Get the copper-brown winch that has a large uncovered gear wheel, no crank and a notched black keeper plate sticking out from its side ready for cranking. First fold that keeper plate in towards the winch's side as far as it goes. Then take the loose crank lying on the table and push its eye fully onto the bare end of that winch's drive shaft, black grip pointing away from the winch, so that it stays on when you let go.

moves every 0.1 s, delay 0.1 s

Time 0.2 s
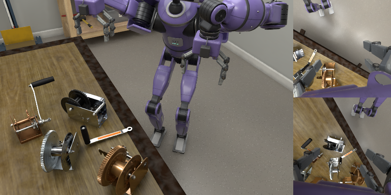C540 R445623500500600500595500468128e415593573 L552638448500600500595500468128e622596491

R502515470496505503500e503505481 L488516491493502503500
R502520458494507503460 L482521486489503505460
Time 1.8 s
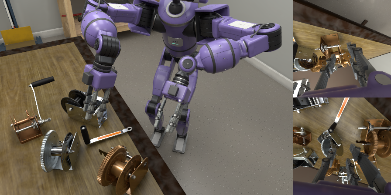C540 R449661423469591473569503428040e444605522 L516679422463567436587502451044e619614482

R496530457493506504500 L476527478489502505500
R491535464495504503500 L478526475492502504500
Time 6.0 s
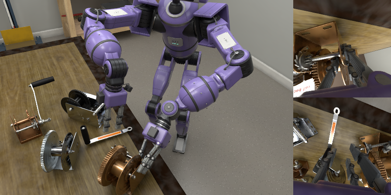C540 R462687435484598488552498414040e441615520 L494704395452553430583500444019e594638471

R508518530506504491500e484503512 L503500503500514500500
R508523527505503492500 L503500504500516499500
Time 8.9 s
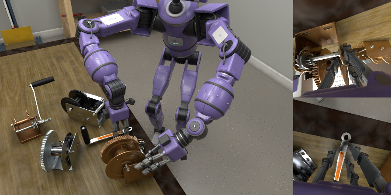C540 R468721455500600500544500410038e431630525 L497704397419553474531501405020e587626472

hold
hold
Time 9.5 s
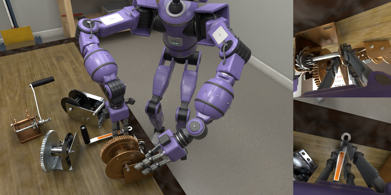C540 R468721456501600500544500410021e431630526 L497704397419553474531501405020e587626472

R501483500
R501486501
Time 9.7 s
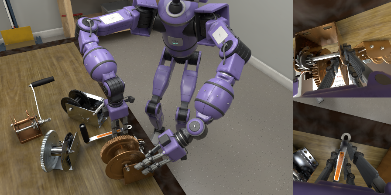C540 R468718455501600500544500410021e431629526 L497704397419553474531501405020e587626472

hold
hold
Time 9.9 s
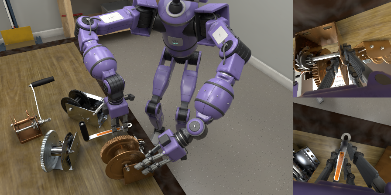C540 R468715456501600500544500410021e430627527 L497704397419553474531501405020e587626472

hold
R508493500499503500500
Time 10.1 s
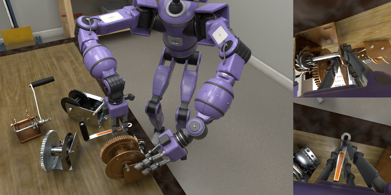C540 R468715456501600500544500410021e430627527 L497704397419553474531501405020e587626472

R515486500499507498500 L502500502499502500500
R522480499499512495500
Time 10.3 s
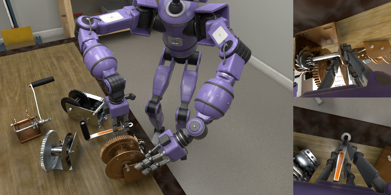C540 R470714456502600500541499409021e431627527 L497704397419553474531501405020e587626472

R526477500500515493500e502489500 L501500501500501500500
R528476500500515492500e502489500
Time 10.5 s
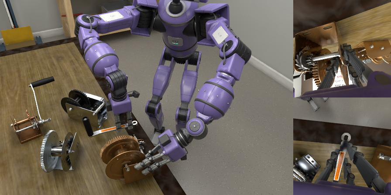C540 R476709455507600499531497405021e431626527 L497704397419553474531501405020e587626472

R527477500500515492500e500491501
R525479500501516493500e501493501
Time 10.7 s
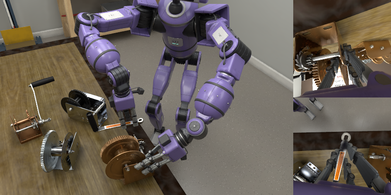C540 R482704455514599498519496402021e431623527 L497704397419553474531501405020e587626472

R523481500501516492500e500493502
R521485500501516492500
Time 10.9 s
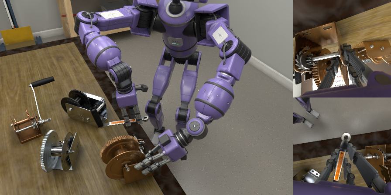C540 R487700455519598497506496400021e431622527 L497704397419553474531501405020e587626472

R517487500502516493500
R515489500503515493500
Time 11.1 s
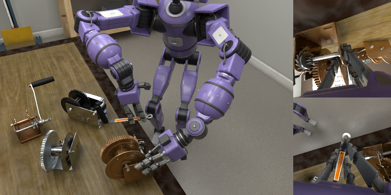C540 R492697455525597495493497400021e431621528 L497704397419553474531501405020e587626472

R513491500503515492500 L501500501500501500500
R511494500503515492500
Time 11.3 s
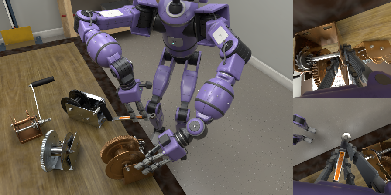C540 R495695455531595494481500402021e430621528 L497704397419553474531501405020e587626472

R509495500504515491500
R507495499504515491500
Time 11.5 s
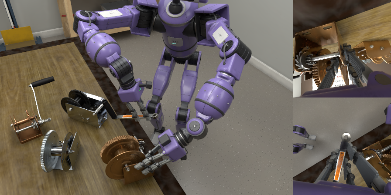C540 R497694455537593493470504405021e429621529 L497704397419553474531500405020e587626472

R506496499503515491500
R506497500504515491500
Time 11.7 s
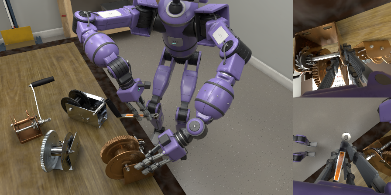C540 R499693455543590490459510409021e428622530 L497704397419553474531500405020e587626472

R504497500504514491500e493502507
R503497499504514491500e492502509
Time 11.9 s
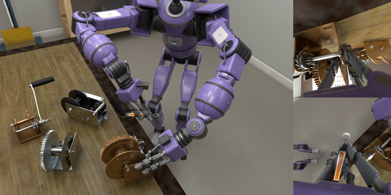C540 R500693455548587488450516415021e426623532 L497704397419553474531500405020e587626472

R503498500504514491500
R503499500503514490500
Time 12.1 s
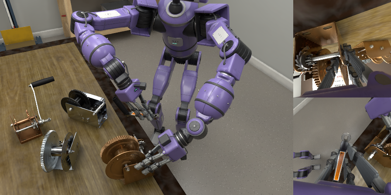C540 R500693455553583484442522422021e424624534 L497704397419553474531500405020e587626472

R503498499503514490500
R502499499504514490500
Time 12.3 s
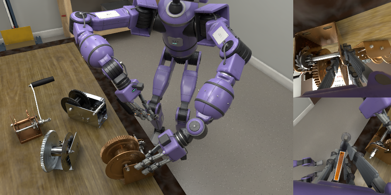C540 R501693454558579479436528429021e422626536 L497704397419553474531500405020e587626472

R502499499503514489500e492503510
R501499500503514489500
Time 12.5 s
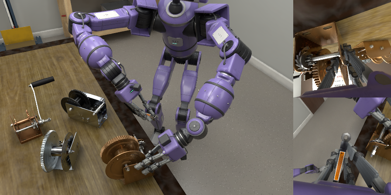C540 R502692454562574475431536437021e420627538 L497704397419553474531500405020e587626472

R500499500504514489500
R501499499504513489500
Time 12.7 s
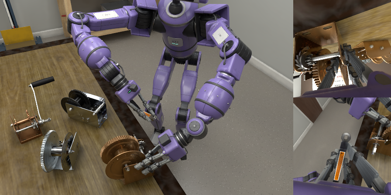C540 R502692454565569469428543446021e418628541 L497704397419553474531500405020e587626472

R501500499503513489500
R500500499503514489500
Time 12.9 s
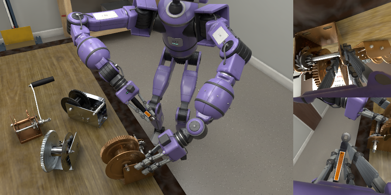C540 R502693453568564464427551454021e416629543 L497704397419553474531500405020e587626472

R500500499503513489500
R501501499502513488500
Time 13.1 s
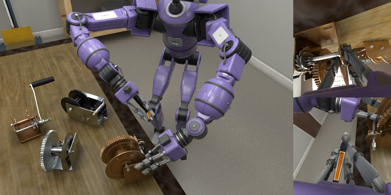C540 R502693453569559457427558463021e415630545 L497704397419553473531500405020e587626472

R500501499502513488500
R500502500503513488500
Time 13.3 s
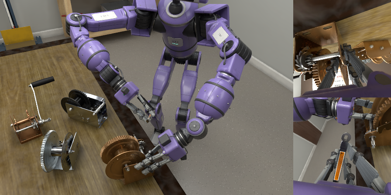C540 R502693453569553450430565471021e414632547 L497704397419553473531500405020e587626472

R500501499503513488500
R500502499502513487500
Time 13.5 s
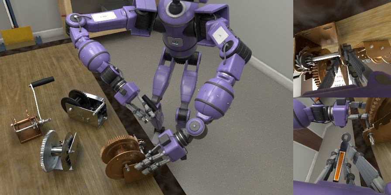C540 R502694452568547444434572479021e413633549 L497704397419553473531500405020e587626472

R500502499502512487500
R499503499502512487500
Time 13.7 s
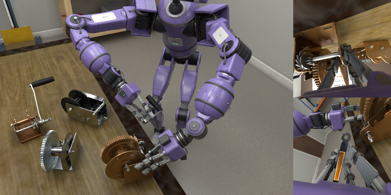C540 R502694452567541438439578486021e412635550 L497704397419553473531500405020e587626472

R500504498501512487500
R500504499501512486500
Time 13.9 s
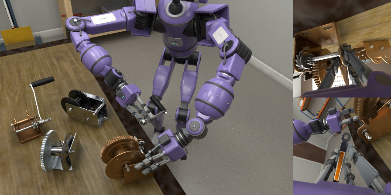C540 R502695451564535432446584493021e411638551 L497704397419553473531500405020e587626472

R499505499501512486500
R499506499500511486500e499537509
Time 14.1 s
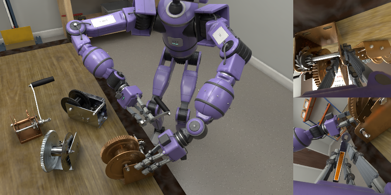C540 R502696451560529426455589498021e411643552 L497704397419553473531500405020e587626472

R500508499499511485500e501543510
R499510498499510484500e503543510
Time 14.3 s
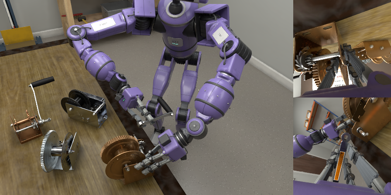C540 R502698451556522421464593501021e411650554 L497704397419553473531500405020e587626472

R499510498498509484500e506543510
R499512498498509484500
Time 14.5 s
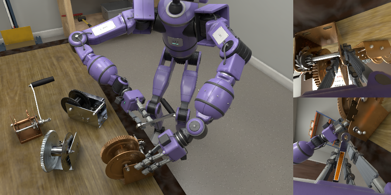C540 R501700450552515416476597502021e411660556 L497704397419553473531500405020e587626472

R499513499498508484500
R499512499498506487500
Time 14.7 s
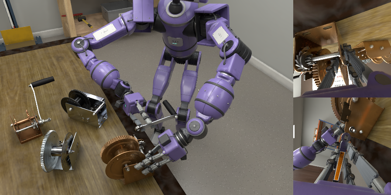C540 R501703449548507413488599502021e413669558 L497704397419553473531500405020e587626472

R499508499498504491500
R500503499499502495500
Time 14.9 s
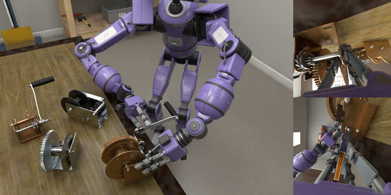C540 R501706449545502411496600500021e415678560 L497704397419553473531500405020e587626472

hold
R500499501501500499500
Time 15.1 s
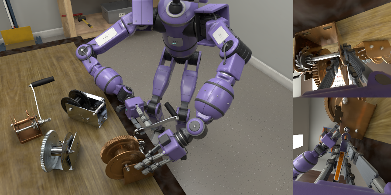C540 R501706449544500410499600499021e417681561 L497704397419553473531500405020e587626472

R500499501501500498500
hold
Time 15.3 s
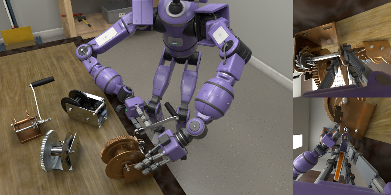C540 R500706449544500410499600500021e416681561 L497704397419553473532500405020e587626472

hold
R495501496501501499500
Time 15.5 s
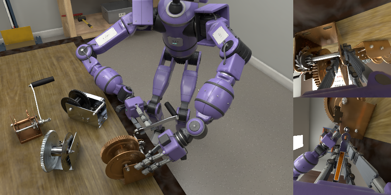C540 R500706449544500410500600500021e417681562 L497704397419553473532500405020e587626472

R490503491501502499500
R491502490
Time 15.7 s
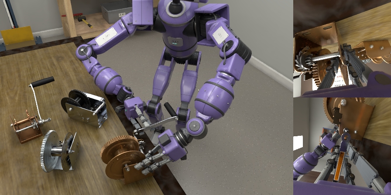C540 R499707448543500410500600500021e417681562 L497704397419553473532500405020e587626472

R497500492
R500499493
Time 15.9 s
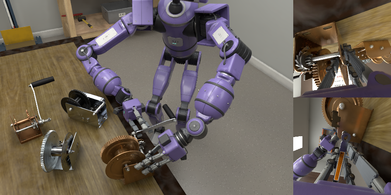C540 R497707446542500409500600500021e417682561 L497704397419553473532500405020e587626472

R502499495
hold
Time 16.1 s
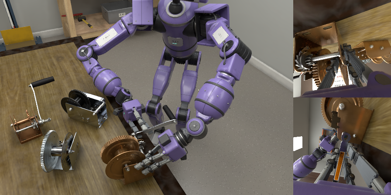C540 R497707444542500409500600500021e418682561 L497704397419553473531500405020e587626472

L500500501
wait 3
R500498499
hold
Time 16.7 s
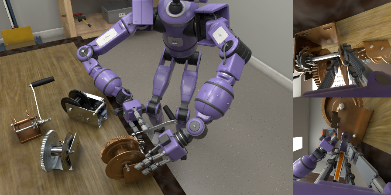C540 R498707444542500409500600500021e418682560 L497704397419553473532500405020e587626472

hold
R501498498500500499500
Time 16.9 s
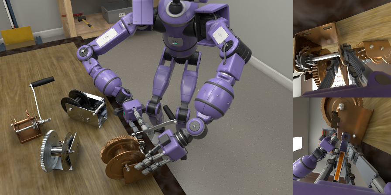C540 R497707444542500409500600500021e418682560 L497704397419553473532500405020e587626472

hold
R501498497
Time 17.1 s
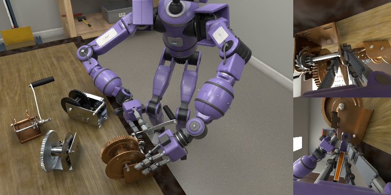C540 R498707444541500409500600500021e418682560 L497704397419553473532500405020e587626472

R501498496
hold
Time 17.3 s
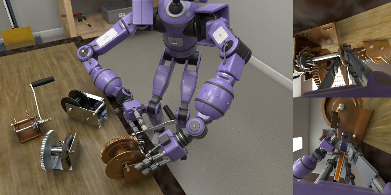C540 R498707444541500409500600500021e418682560 L497704397419553473532500405020e587626472

hold
hold
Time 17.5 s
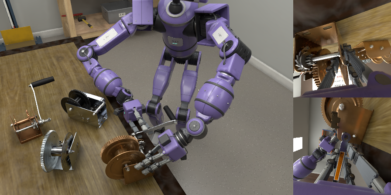C540 R498707444541500409500600500021e418683560 L497704397419553473532500405020e587626472

R500498499
R499498502
R499498502e497496500
